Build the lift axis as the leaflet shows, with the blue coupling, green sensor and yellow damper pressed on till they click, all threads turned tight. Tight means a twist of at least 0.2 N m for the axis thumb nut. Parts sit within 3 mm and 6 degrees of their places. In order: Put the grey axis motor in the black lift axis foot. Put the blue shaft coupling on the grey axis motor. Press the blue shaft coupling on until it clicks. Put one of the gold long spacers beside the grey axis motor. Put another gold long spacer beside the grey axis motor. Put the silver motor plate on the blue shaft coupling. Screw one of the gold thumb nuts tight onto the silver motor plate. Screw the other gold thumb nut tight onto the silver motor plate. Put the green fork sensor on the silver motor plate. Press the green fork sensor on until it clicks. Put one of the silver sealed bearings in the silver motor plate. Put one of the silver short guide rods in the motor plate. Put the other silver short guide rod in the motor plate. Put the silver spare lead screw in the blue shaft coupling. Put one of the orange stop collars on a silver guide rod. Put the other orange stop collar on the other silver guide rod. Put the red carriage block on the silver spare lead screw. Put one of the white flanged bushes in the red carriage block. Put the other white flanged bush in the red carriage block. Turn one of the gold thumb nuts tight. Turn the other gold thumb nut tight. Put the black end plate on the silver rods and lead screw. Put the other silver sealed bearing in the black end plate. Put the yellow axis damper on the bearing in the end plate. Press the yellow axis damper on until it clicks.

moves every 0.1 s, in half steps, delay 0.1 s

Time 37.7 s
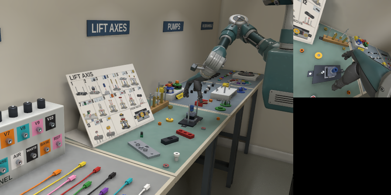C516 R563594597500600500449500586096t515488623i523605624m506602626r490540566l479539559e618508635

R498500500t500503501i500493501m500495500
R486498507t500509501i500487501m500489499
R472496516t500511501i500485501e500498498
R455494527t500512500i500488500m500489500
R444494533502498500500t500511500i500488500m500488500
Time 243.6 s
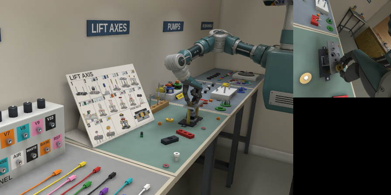C516 R557596582500600500596500529010t507536621i525564625m506559623r490543556l478541551e592526621

R496498511500628500500t509512497i498489497m500497500
R497496514500628500500
R501498513500628502500t510511497i499488497m500497500e581494562
R502496511500628502500
R502496511500628502500t513507499i498488497m500496499
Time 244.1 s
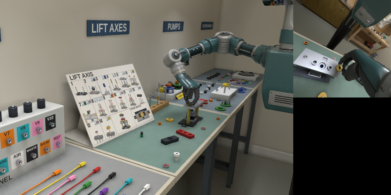C516 R557596582500600501569501428000t503545619i524562625m506557623r490543556l478541551e605528634

R502500511500628502500m500494498
R504500509500624502500i498489497
R506500510500618502500m500493497
R506500510498598502500t511499502i498490497m500491497e564446508
R506498510498556502500t511498503
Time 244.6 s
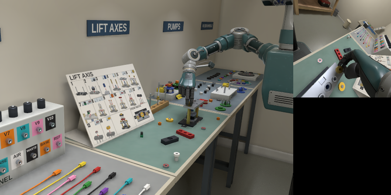C516 R556596582501600502470502405000t505555615i524557625m506560625r490543556l478541551e628522644

R508498510m499488496
Rt510498503i498491497
R510498510500502502500t510498502
Rt510498502m499487495
Rt510499502m499486494
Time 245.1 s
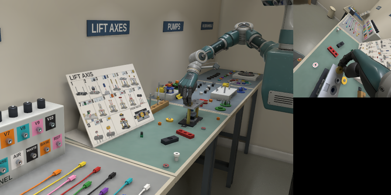C516 R556596582501600500448500415000t506557616i524556625m507561626r490543556l478541551e631516644

R504498501500500500500
Ri498490496
R505500503
hold
hold
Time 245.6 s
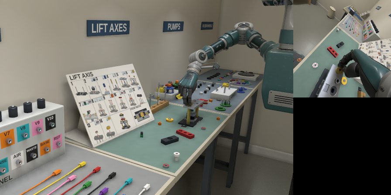C516 R556596582500600500448500415000t506556617i524554625m507560626r490543556l478541551e631516643

Rt509492504i499498499m499493497r500499502l500499501
Rt507478507i500508501m499503499r500498506l501499503
Rt507469508i501515501m500509499r500496507l501498507
Rt506465507i501516500m500510499r500498507
Rt508460509i500510500m500506500
Rt510456509i499503500r500501503l500500502
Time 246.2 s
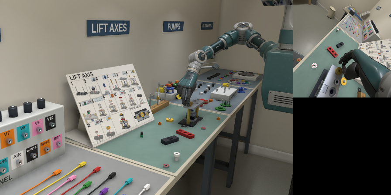C516 R555596581500600500448500415003t508551615i525569625m506569625r490540564l479539557e630516643

Rt512452508l500500502
Rt514449507
Rt516447506
R520508512500492498500t515450505
R516512514500454498500t515459501
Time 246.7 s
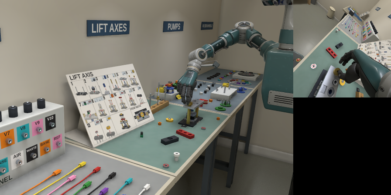C516 R556593581500600500448500414031t516524623i524570626m506570626r490540566l479539560e631515643

R500500510500412502500t501499501
R495492503498388502500t493522502
R497494495498380500500t490526501
R499496494500380500500t494518499
R501496494500380502500t497509499e407506447
